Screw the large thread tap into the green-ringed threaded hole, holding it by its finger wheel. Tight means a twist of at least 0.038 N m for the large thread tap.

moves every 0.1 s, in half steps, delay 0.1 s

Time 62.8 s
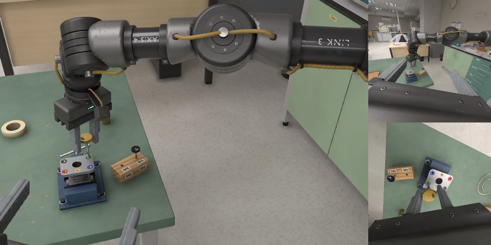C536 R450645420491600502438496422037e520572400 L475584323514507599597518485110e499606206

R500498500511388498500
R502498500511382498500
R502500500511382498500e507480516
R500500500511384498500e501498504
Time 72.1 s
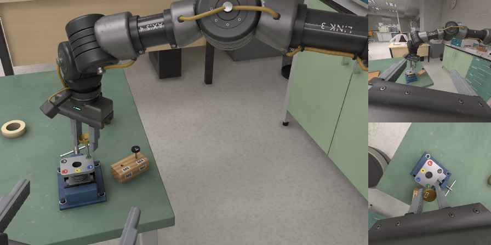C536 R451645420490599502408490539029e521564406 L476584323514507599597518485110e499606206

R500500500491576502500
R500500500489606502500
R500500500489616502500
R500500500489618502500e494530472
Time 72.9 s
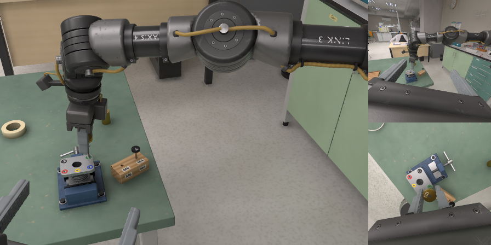C536 R451645420490599503512499599029e520571401 L475584323514507599597518485110e499606206

R500500500487616503500e501500502
R500500500487618503500e500500502
R500500500487618503500e500500502
R500500500487618503500e500502500
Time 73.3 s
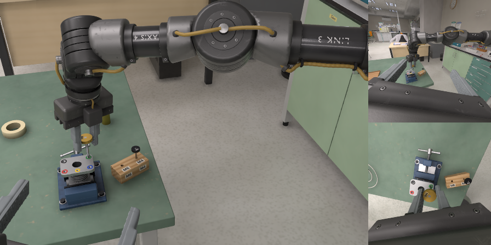C536 R451645420490600503582507557029e520571401 L475584323514507599597518485110e499606206

R500500500487616503500e502502500
R500500500489618504500e502500500
R500500502489618504500e500502500
R500500500489618504500e500500500
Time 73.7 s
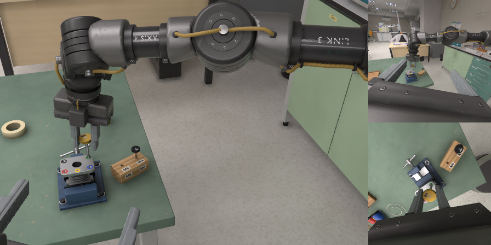C536 R451645420490600502597510476029e520572401 L475584323514507599597518485110e499606206

R500498500489616504500e498498501
R500498500487616503500e500498502
R500500500487616503500e498500501
R500500500487618501500e500498502
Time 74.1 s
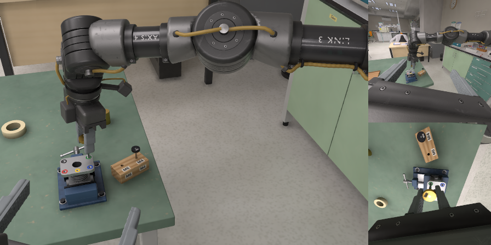C536 R451645420490599503546507411029e520572400 L475584323514507599597518485110e499606206

R502500500487616501500e500498502
R500498500487616503500e500500500
R500500500487616503500e500504498
R500500500489588504500e502504500
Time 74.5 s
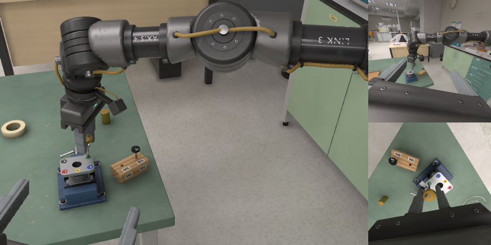C536 R451645420491600503464499407029e520571400 L475584323514507599597518485110e499606206

R500500500493542503500
R500500500498512501500
hold
hold
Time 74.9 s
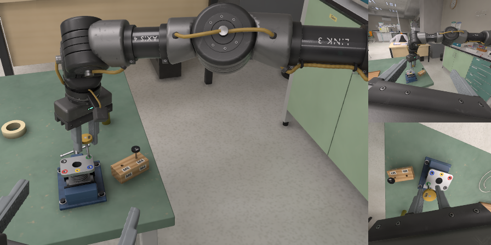C536 R451645420490599503431495428029e520572400 L475584323514507599597518485110e499606206

R500500500500500500510
R500500500500500500507
hold
hold
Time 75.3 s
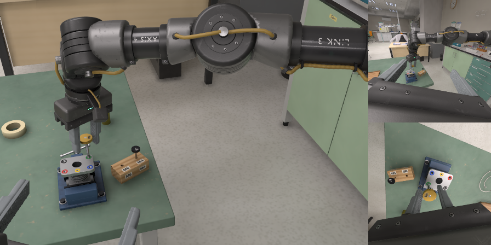C536 R451645420490600503431495428037e520572400 L475584323514507599597518485110e499606206

R500500500500488500500
R500500500504446499500
R500500502509402498500
R500500502511382498500
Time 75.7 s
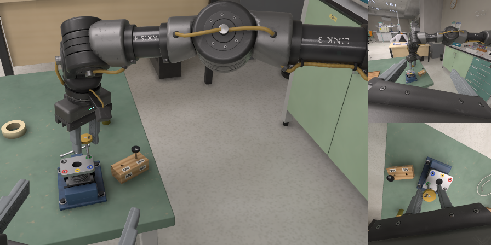C536 R451645420490600502443496418036e520571401 L475584323514507599597518485110e499606206

R502500500513380499500
R502498499513378499500e503486513
R500498500511378496500
R498500500511376496500e499502498
